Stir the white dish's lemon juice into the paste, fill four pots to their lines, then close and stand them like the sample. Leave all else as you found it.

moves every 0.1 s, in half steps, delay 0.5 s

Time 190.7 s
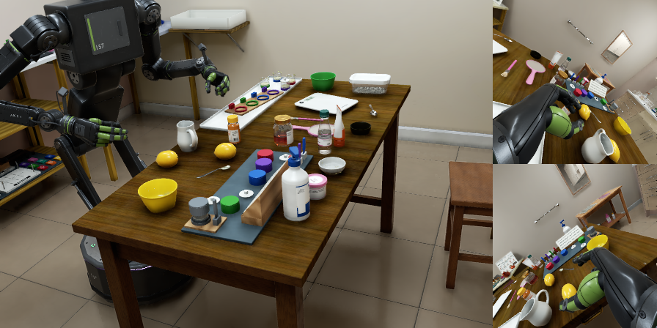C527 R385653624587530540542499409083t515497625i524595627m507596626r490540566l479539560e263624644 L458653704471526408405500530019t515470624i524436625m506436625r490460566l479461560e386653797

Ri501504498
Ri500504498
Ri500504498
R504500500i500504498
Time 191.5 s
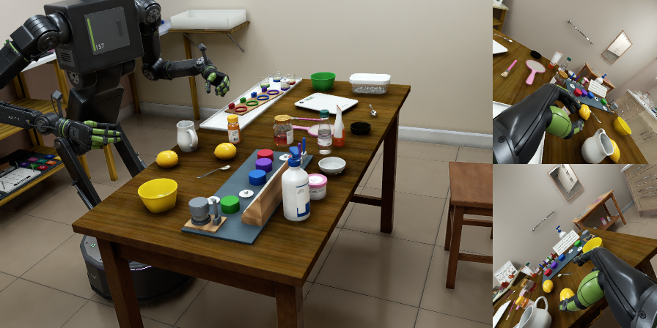C527 R383653622589526537538500408083t515497625i524595627m507596626r490540566l479539560e261626650 L458653704471526408404500530019t515470624i524436625m506436625r490460566l479461560e386653797

Ri501505498
Ri500505498 B503499500
Ri500505498 B512496501
Ri500504498 B526491502
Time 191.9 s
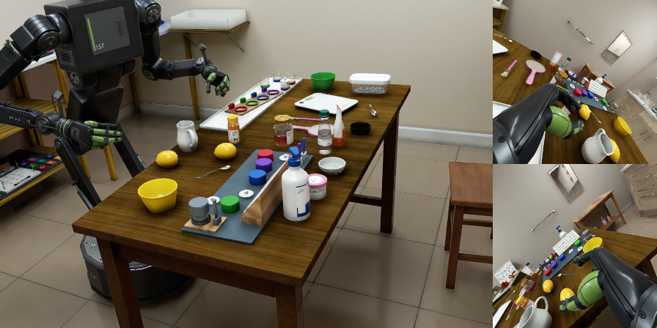C527 R383653622589526537538500408083t515497625i523595627m507596626r490540566l479539560e261626650 L458653704471526408404500530019t515470624i524436625m506436625r490460566l479461560e386653797

R507502492502500501500i500504498 B539486504
R507504488i500504498 B549483505
Ri501504498 B555481505
Ri501504498 B557481505
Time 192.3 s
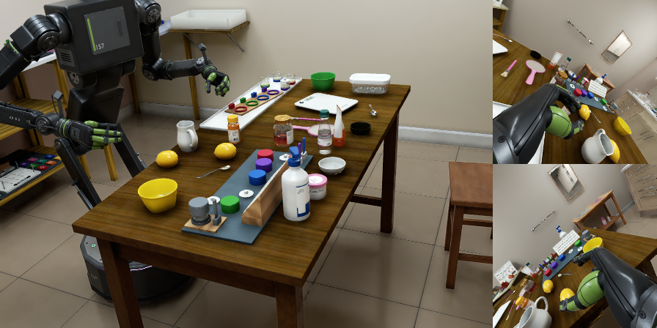C527 R383653621589526537538499408084t515497625i524595627m507596626r490540566l479539560e262626650 L458652703471526408404500530019t515470624i524436625m506436625r490460566l479461560e386653797

Ri501504498 B554482505
Ri500504498 B546484504
Ri500504498 B535487503
Ri500504498 B522492502
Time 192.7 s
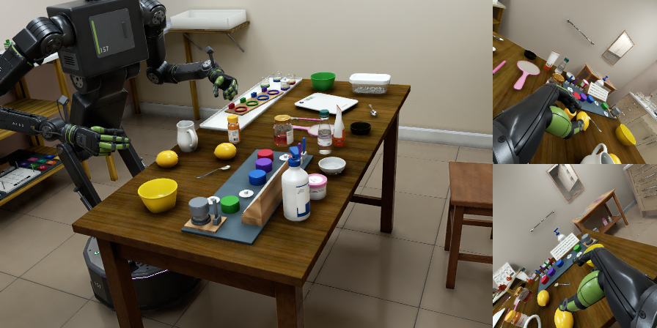C527 R394653605589526538539500408083t515497625i523595627m507596626r490540566l479539560e271627634 L468653688473526408404500528019t515470624i524436625m506436625r490460566l479461560e394653783

Ri500505498
Ri500505498
Ri501505498
Ri501504498
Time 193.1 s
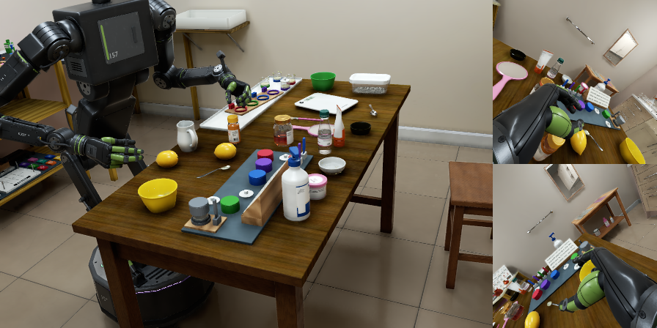C527 R407654585588526539541500409083t515497625i524595627m507596626r490540566l479539560e283626612 L480653668474527407404500527019t515470624i524436625m506436625r490460566l479461560e404653762

Ri501504498
Ri500504498
Ri500504498
Ri500504498
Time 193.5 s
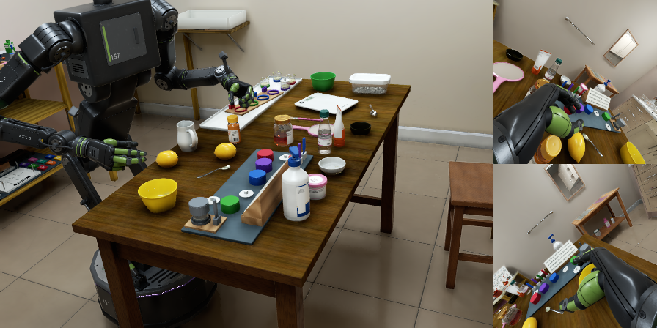C527 R409653582588526540541500409084t515497625i523595627m507596626r490540566l479539560e286626607 L481653666474526407404500527019t515470624i524436625m506436625r490460566l479461560e406652758

Ri500504498
Ri500504498
Ri501504498 L500498496503502499500
Ri501505498 L498492476507508495500
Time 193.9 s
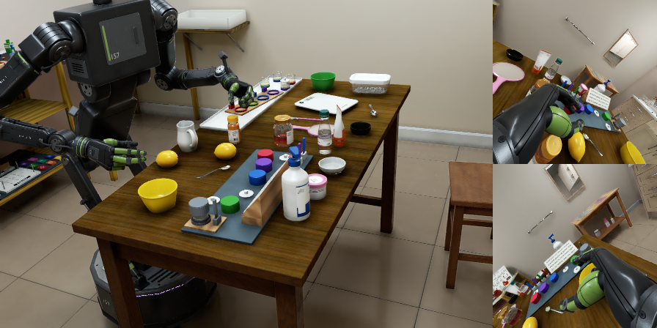C527 R409653582588526539541500409083t515497625i524595627m507596626r490540566l479539560e286626607 L481653666474526407404500527019t515470624i524436625m506436625r490460566l479461560e407653757

Ri501505498 L495484453517518491500
Ri500505498 L491474428527528486500
Ri500504498 L487470407534536481500
Ri500504498 L484472391537540475500
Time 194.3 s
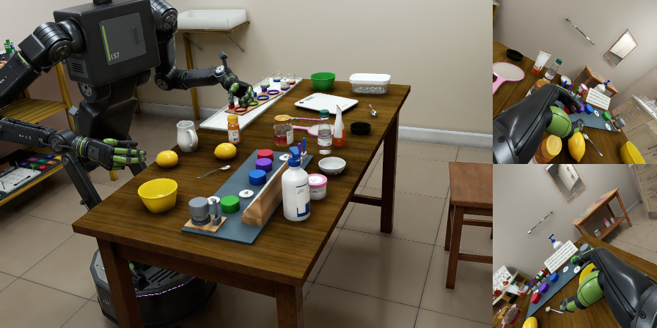C527 R409653582588526539541500409083t515497625i523595627m507596626r490540566l479539560e286626607 L481653666474526407404500527019t515470624i524436625m506436625r490460566l479461560e407653757

Ri500504498 L482478383539542472500e642498402
Ri501504498 L480490380538542471500e625490383
Ri501504498 L477502380534542469500
Ri501504498 L475512379528540468500
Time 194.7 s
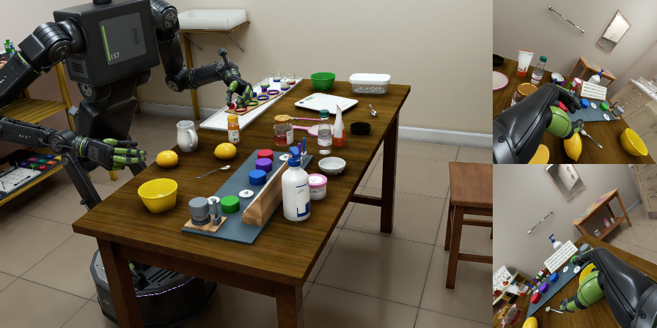C527 R409653582588526539541500409084t515497625i524595627m507596626r490540566l479539560e286626607 L479649654463542417409503542019t515470624i524436625m506436625r490460566l479461560e418654755

Ri500504498 L472516377525538466500
Ri500504498 L469518378520538465500
Ri500504498 L468520380517536466500
Ri500505498 L469526382515534467500e535440396
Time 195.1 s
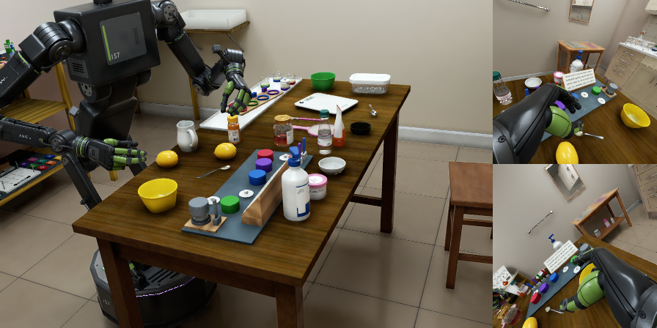C527 R409653582588526539541500409083t515497625i524595627m507596626r490540566l479539560e286626607 L474647630453570446427504568019t515470624i524436625m506436625r490460566l479461560e448654736

Ri500505498 L471534386512532468500e532432405
Ri501505498 L473546394506530469500e503448407
Ri501504498 L471556398504528472500
Ri501504498 L473562408503526474500
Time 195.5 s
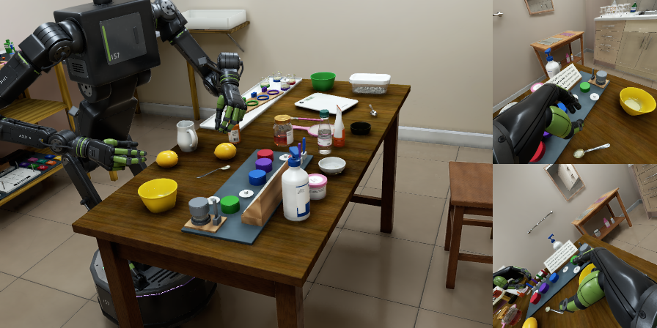C527 R409653582588526539541500409083t515497625i524595627m507596626r490540566l479539560e286626607 L469652605462589473450505587019t515470624i524436625m506436626r490460566l479461560e462647709

Ri500504498 L474562420502524476500e471458423
Ri500504498 L479560441501518482500e480456442
Ri500504498 L487554462498510487500e483468458
Ri500504498 L492542482e486484476
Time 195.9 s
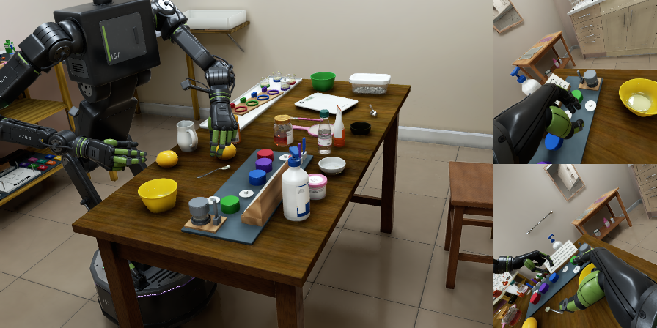C527 R409654582588526539541500409084t515497625i524595627m507596626r490540566l479539560e286626607 L464661582480597489473505596019t515470624i524436625m506436626r490460566l479461560e466634687

Ri500504498 L496528495498502499500e493494489
Ri501504498 L497512501e499496495
Ri501504498 Le499496497
Ri501505498
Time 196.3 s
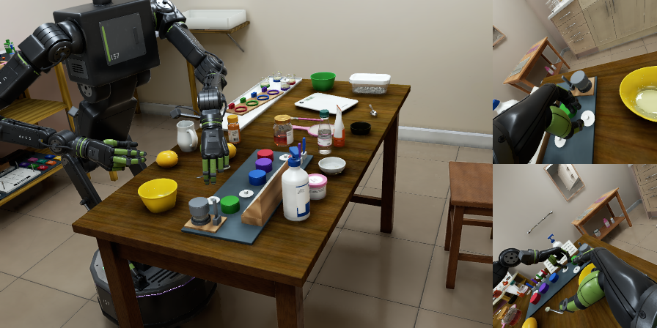C527 R409653582588526539541500409083t515497625i524595627m507596626r490540566l479539560e286626607 L461674566494600494488505599019t515470624i524436625m506436626r490460566l479461560e461626670

Ri500505498
Ri500505498
Ri500504498
Ri500504498
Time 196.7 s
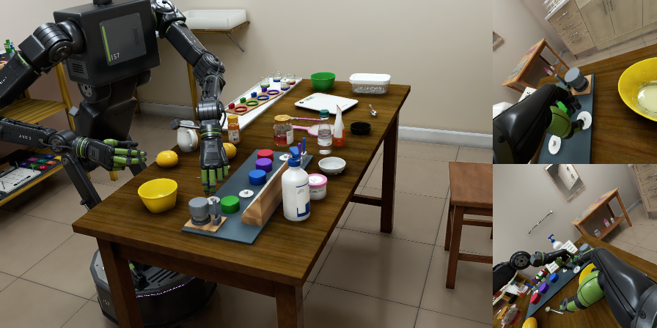C527 R409653582588526539541500409083t515497625i523595627m507596626r490540566l479539560e286626607 L460679565496600494490506599019t515470624i524436625m506436626r490460566l479461560e459623667

Ri500504498
Ri501504498 L500498504
Ri501504498
Ri501504498 L500498504
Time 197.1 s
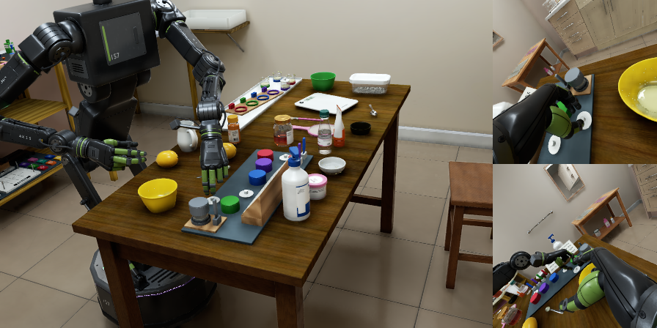C527 R409653582588526539541500409084t515497625i524595627m507596626r490540566l479539560e286626607 L460679565496600494490506599019t515470624i524436625m506436626r490460566l479461560e459623667

Ri500504498
Ri500504498
Ri500504498
Ri500505498
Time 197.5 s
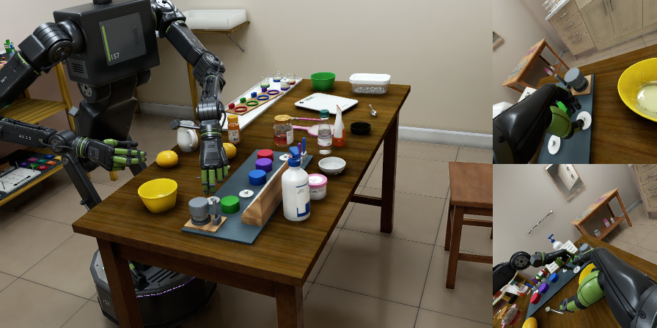C527 R409653582588526539541500409083t515497625i524595627m507596626r490540566l479539560e286626607 L460679565496600494490506599019t515470624i524436625m506436626r490460566l479461560e459623667

Ri500505498 Le484516500
Ri501505498 L499496502e472526500
Ri501504498 Le470526499
Ri501504498 Le470522496
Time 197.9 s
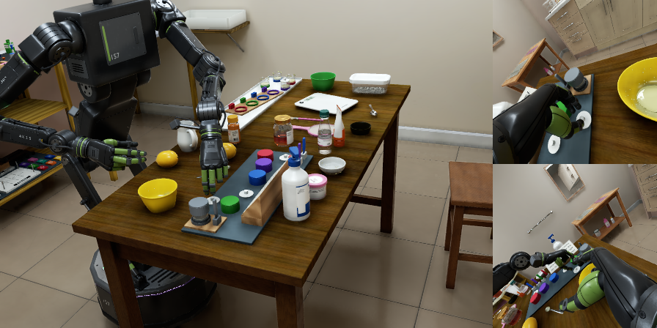C527 R409653582588526539541500409083t515497625i524595627m507596626r490540566l479539560e286626607 L460679565496600494490506599019t515470624i524436625m506436626r490460566l479461560e460623668

Ri500504498 Le468520495
Ri500504498 Le466518494
Ri500504498 Le469514494
Ri500504498
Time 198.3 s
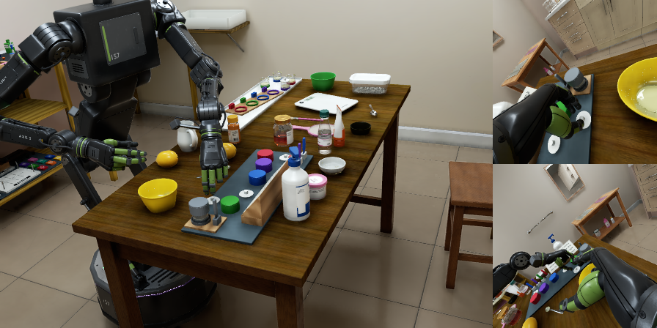C527 R409653582588526539541500409084t515497625i524595627m507596626r490540566l479539560e286626607 L460679565495600494490506599019t515470624i524436625m506436626r490460566l479461560e457626668

Ri500504498
Ri501504498
Ri501504498
Ri501505498
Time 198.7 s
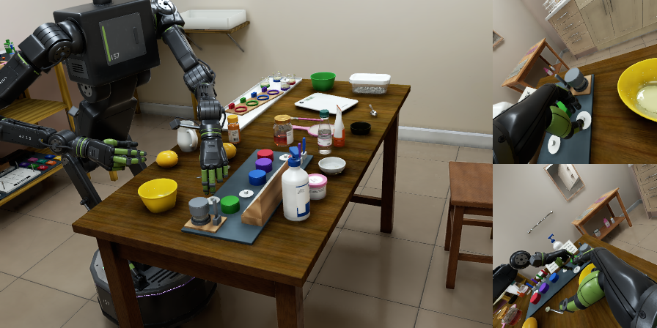C527 R409653582588526539541500409083t515497625i524595627m507596626r490540566l479539560e286626607 L460679565495600494490506599019t515470624i524436625m506436626r490460566l479461560e450630667

Ri500505498
Ri500505498
Ri500504498
Ri500504498
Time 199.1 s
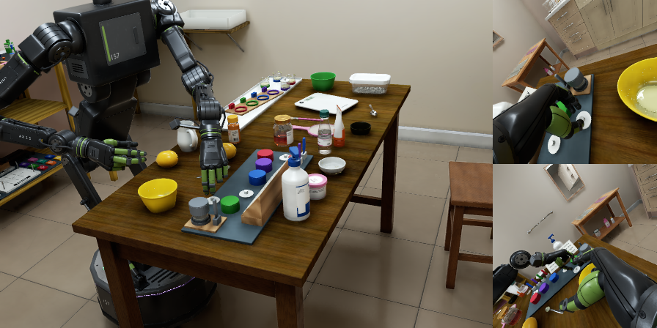C527 R409653582588526539541500409083t515497625i524595627m507596626r490540566l479539560e286626607 L460679565496600494490506599019t515470624i524436625m506436626r490460566l479461560e448631667

Ri500504498
Ri501504498
Ri501504498
Ri501504498
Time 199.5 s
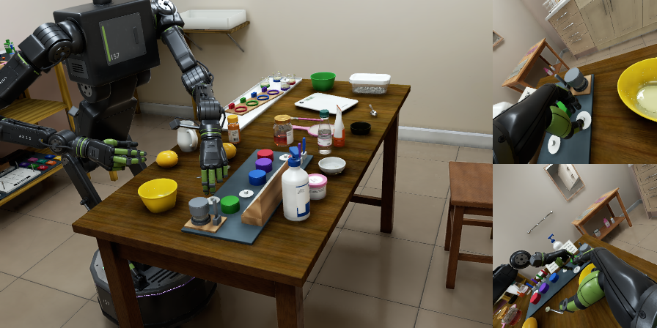C527 R409653582588526539541500409084t515497625i523595627m507596626r490540566l479539560e286626607 L460679565496600494490506599019t515470624i524436625m506436626r490460566l479461560e448631667

Ri500504498 L501502503
Ri500504498 L501506503
Ri500504498 L502508504
Ri500505498 L503508502
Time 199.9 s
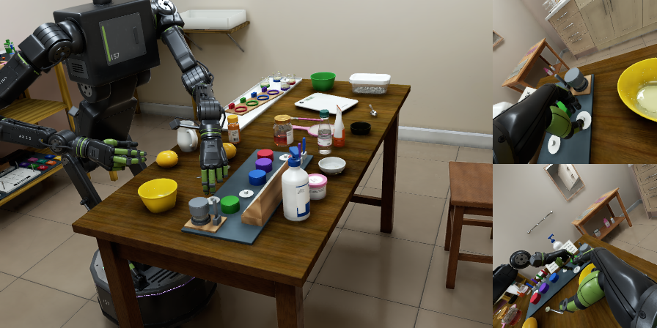C527 R409653582588526539541500409083t515497625i524595627m507596626r490540566l479539560e286626607 L460679565496600494490506599019t515470624i524436625m506436626r490460566l479461560e448631667

Ri500505498 L505508503e505494499
Ri501505498 L502508504e507494500
Ri501504498 L502508504e504496500
Ri501504498 L498508503
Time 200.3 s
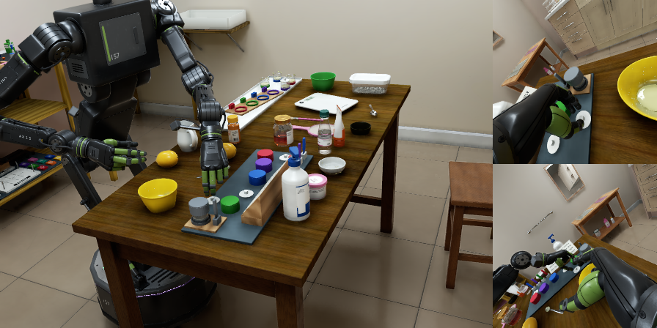C527 R409653582588526539541500409083t515497625i523595627m507596626r490540566l479539560e286626607 L461681565496600494490506599019t515470624i524436625m506436626r490460566l479461560e448631667

Ri500504498 L497508505
Ri500504498 L497510505
Ri500504498 L501508503
Ri500504498 L503508499e504490493
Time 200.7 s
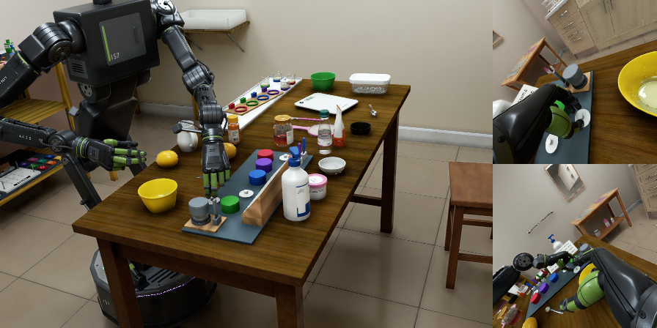C527 R409653582588526539541500409084t515497625i524595627m507596626r490540566l479539560e286626607 L461683565496600494490506599019t515470624i524436625m506436626r490460566l479461560e449631667

Ri500504498 L504506498e505486491
Ri501504498 L504508500e502490492
Ri501505498 L499498502m500499500e498500499
Ri501505498 L500496504t500501501m500498501e497504501
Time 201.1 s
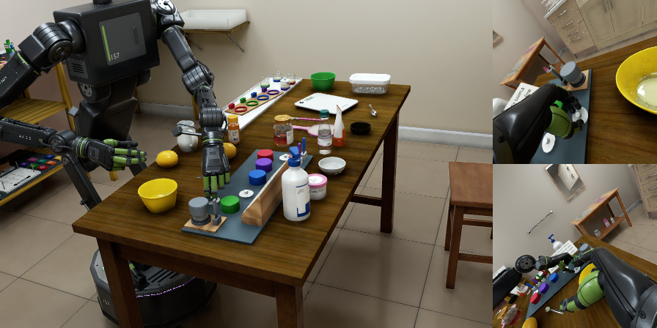C527 R409653582588526539541500409083t515497625i523595627m507596626r490540566l479539560e286626607 L461685565496600494490506599019t515470624i524436625m506436626r490460566l479461560e449631667

Ri500505498
Ri500504498 Lt500501500m500498500
Ri500504498 Lm500499500
Ri500504498
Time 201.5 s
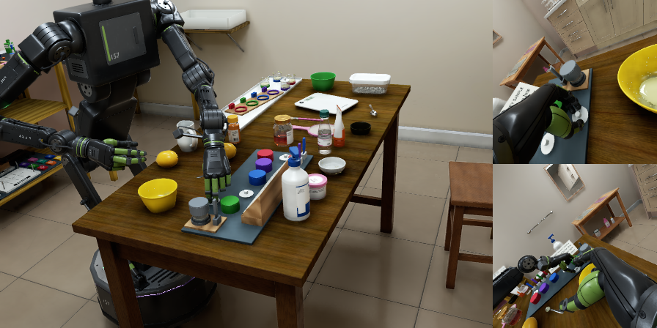C527 R409653582588526539541500409083t515497625i524595627m507596626r490540566l479539560e286626607 L462686565496600493490506599019t515470624i524436625m506437625r490460566l479461560e450629666

Ri501504498 L500498500t500495500i500505500m500505500
Ri501504498
Ri501504498 L501498503i500506500m500505500
Ri500504498 Lt500501500i500506500m500505500
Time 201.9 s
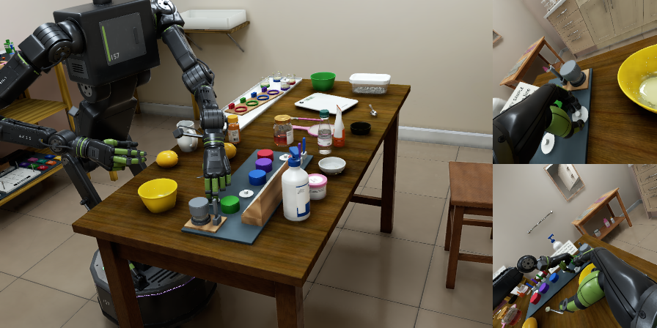C527 R409653582588526539541500409084t515497625i523595627m507596626r490540566l479539560e286626607 L462686565496600494490506599020t515471625i524436625m506435625r490460566l479461560e449630666

Ri500504498 Li500501500m500505500
Ri500504498 Lm500505500
Ri500505498 Lm500505500
Ri500505498 Lt500498500i499502500m500501500
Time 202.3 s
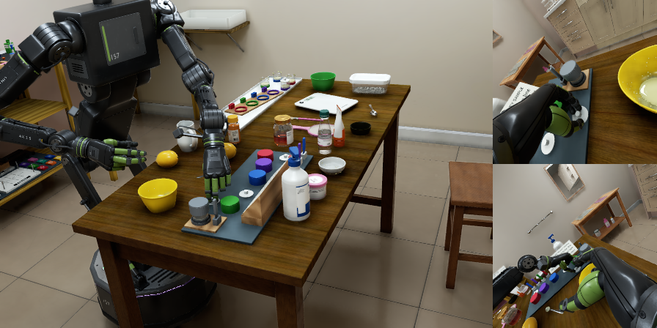C527 R409653582588526539541500409083t515497625i524595627m507596626r490540566l479539560e286626607 L462686565496600494490506599015t515469625i524439626m506439625r490460566l479461560e449629665

Ri500505498 Lt500492498i499505499m500501499r500500499l500500499
Ri501504498 Lt501487497i499507498m500503498r500500497l500500498
Ri501504498 Lt501485495i499507497m500505497l501500497
Ri501504498 Li498507497r500500497
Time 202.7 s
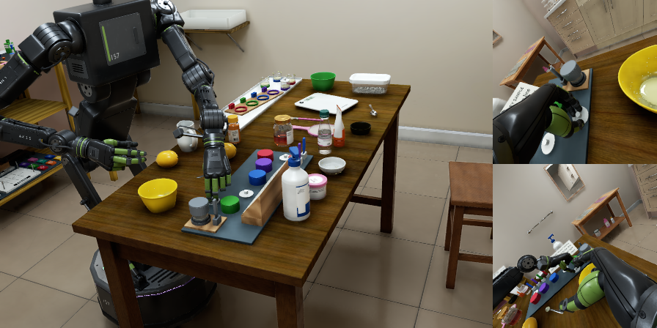C527 R409653582588526539541500409083t515497625i524595627m507596626r490540566l479539560e286626607 L462686565496600494490506599012t515470625i524441626m506444625r490460566l479461560e449629666

Ri500504498 Lt501484496i498508498m499505498r500500497l501499497
Ri500504498 Lr500500497
Ri500504498 Li499509497r500500497l500500498
Ri500504498 Lr500500497l500500498
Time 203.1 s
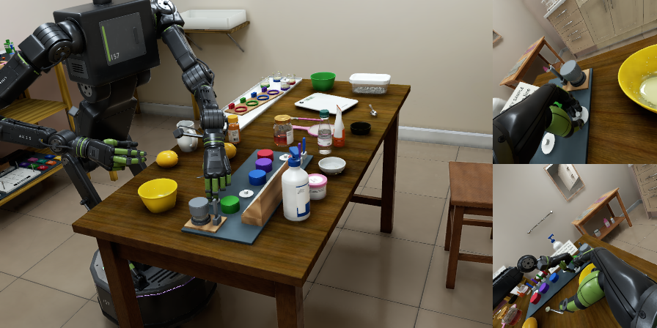C527 R409653582588526539541500409084t515497625i524595627m507596626r490540566l479539560e286626607 L462686565496600494490506599010t515469625i524443626m506446625r490460564l479461558e449630666

Ri501504498 L500498500
Ri501504498 Lt502485495r500499498l500499498
Ri501505498 L499496502t502486495i497508497r500499498
Ri500505498 Lt502489497i498506498m501500500
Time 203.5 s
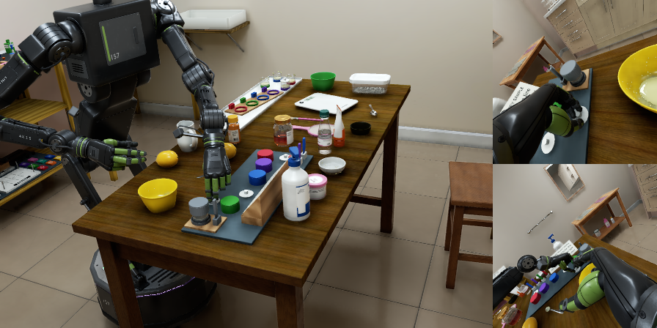C527 R409653582588526539541500409083t515497625i523595627m507596626r490540566l479539560e286626607 L462686565496600494490506599008t515468625i524442626m506448624r490460561l479460555e449629666

Ri500505498 Lt502490497r499499499l500499499
Ri500504498 Li498507498m500500501
Ri500504498 Lt501494498r500499499l500499499
Ri500504498 L501498503
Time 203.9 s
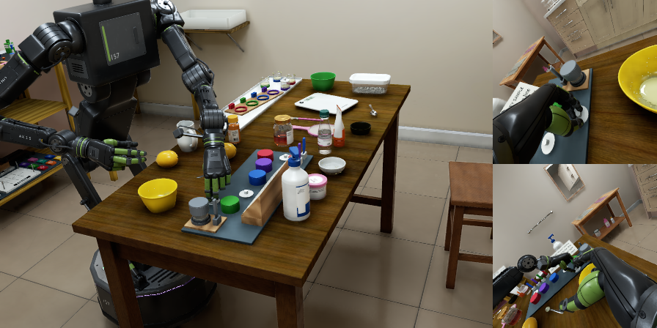C527 R409653582588526539541500409083t515497625i524595627m507596626r490540566l479539560e286626607 L462686565496600494490506599007t514468625i525443626m506450623r490460558l479460553e449629665

Ri501504498 Lr500498499
Ri501504498 Lt501493498
Ri501504498 Li499508497m500500499
Ri500504498
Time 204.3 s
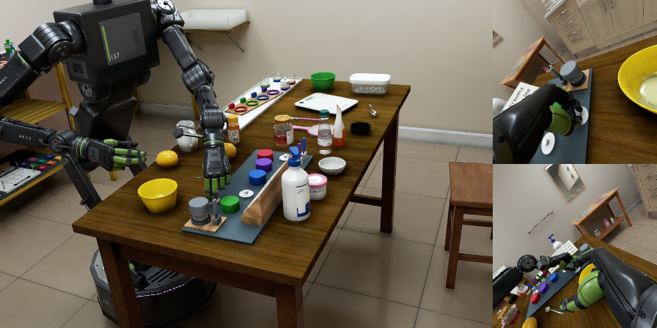C527 R409653582588526539541500409084t515497625i523595627m507596626r490540566l479539560e286626607 L462686565496600494490506599001t515463623i524443626m506451623r490459557l478459551e449630666

Ri500504498 Lt501492498m500501500
Ri500504498 L501494503e507494500
Ri500505498 L501484503m500501500e514494504
Ri500505498 L504470509t501491497i497508497m500502499e522498513
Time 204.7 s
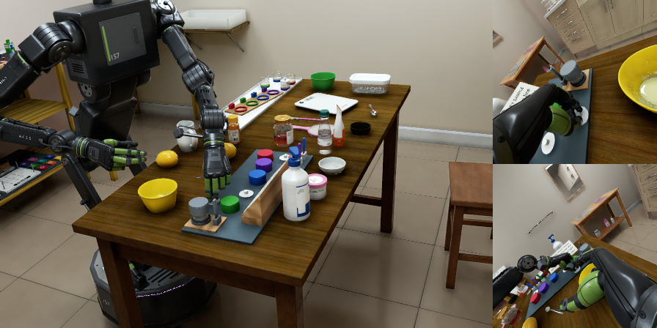C527 R409653582588526539541500409083t515497625i524595627m507596626r490540566l479539560e286626607 L462686565496600494490506599000t515463623i524443626m506451623r490457556l478458551e449629666

Ri501505498 L509462524499496502500
Ri501504498 L517454542499492502500
Ri501504498 L530454568500488500500
Ri500504498 L540454586500486500500t502490497i498510497
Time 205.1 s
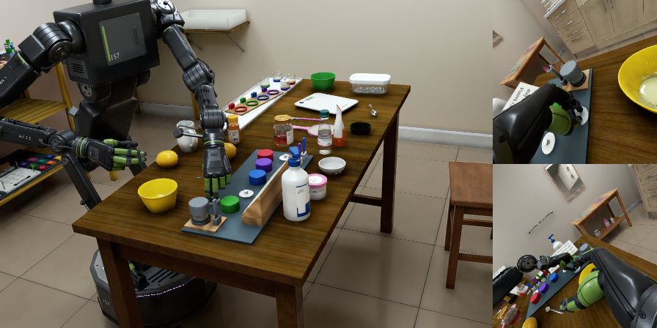C527 R409653582588526539541500409083t515497625i524595627m507596626r490540566l479539560e286626607 L462686565496600494490506599000t515463624i525444626m506452623r490457556l478458551e450629666

Ri500504498 L549456600502484501500
Ri500504498 L552458606502482501500m500502499
Ri500504498 L552458609502482501500
Ri500504498 L551460608502482501500
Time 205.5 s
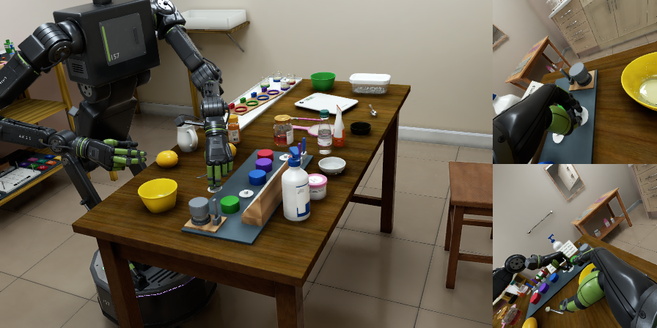C527 R409653582588526540541500409084t515497625i524595627m507596626r490540566l479539560e286626607 L465677571496600493486506599000t515462624i524444626m506452623r490457556l478458551e456632672

Ri501504498 L552458609502482501500
Ri501504498 L552460609502482501500
Ri501505498 L551462611499480502500
Ri500505498 L548466613499482502500
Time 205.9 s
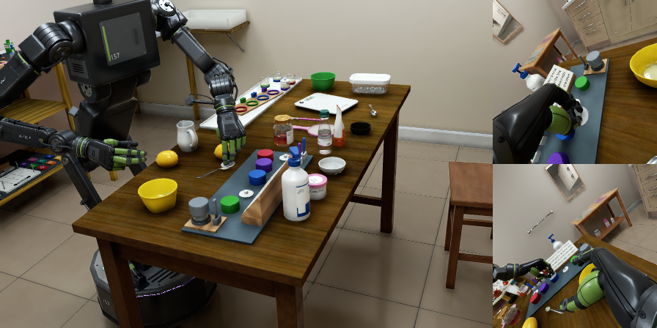C527 R409653582588526540541500409083t515497625i523595627m507596626r490540566l479539560e286626607 L475668592497600492473506596000t515463624i525444626m506452623r490457556l478458551e466638691

Ri500505498 L546474617502482501500
Ri500504498 L542480619502482501500
Ri500504498 L538488622502484501500
Ri500504498 L534492621502484501500
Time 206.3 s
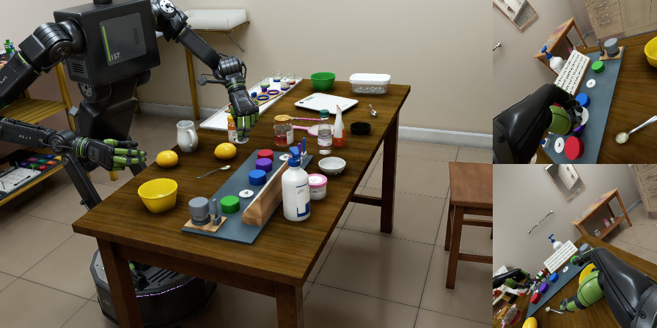C527 R409653582588526540541500409083t515497625i524595627m507596626r490540566l479539560e286626607 L485661612498600492462506592000t515463624i525444626m506452623r490457556l478458551e472639710

Ri501504498 L534492621500484500500
Ri501504498 L534492621500484500500
Ri501504498 L534494621500484500500
Ri500504498 L533494619502484501500
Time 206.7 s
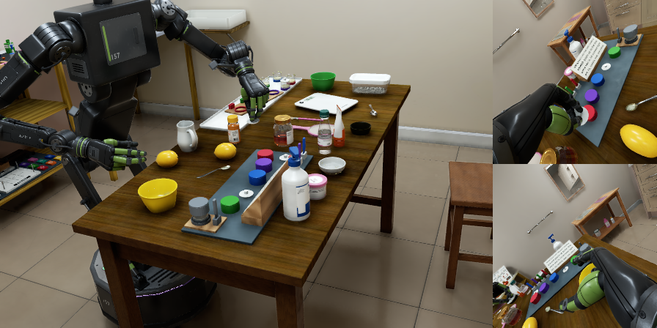C527 R409653582588526540541500409084t515497625i523595627m507596626r490540566l479539560e286626607 L495655640499600492448506585000t515463624i525444626m506452623r490457556l478458551e474636732

Ri500504498 L527492608502486501500e456442588
Ri500504498 L523494599500486500500e437492561
Ri500505498 L520496604500486500500e420518551
Ri500505498 L518496617502486501500e411522546
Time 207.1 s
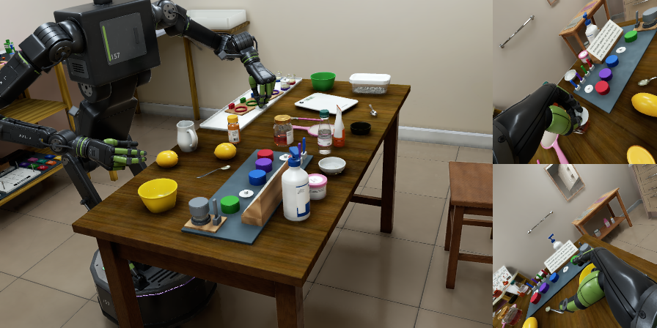C527 R409653582588526540541500409083t515497625i524595627m507596626r490540566l479539560e286626607 L502654663500600492440506580000t515463624i525444626m506452623r490457556l478458551e471627758

Ri501505498 L514494624502486501500
Ri501504498 L512496627502486501500
Ri501504498 L511496629502486501500
Ri500504498 L509498628502486501500
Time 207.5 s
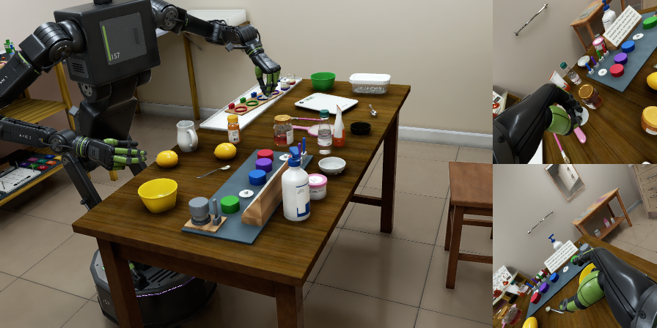C527 R409653582588526539541500409083t515497625i523595627m507596626r490540566l479539560e286626607 L508652689501600491431507572000t515463624i525444626m506452623r490457556l478458551e461616778

Ri500504498 L508498625502486501500
Ri500504498 L509498628502484501500
Ri500504498 L508498625502486501500
Ri500504498 L505502623502486501500
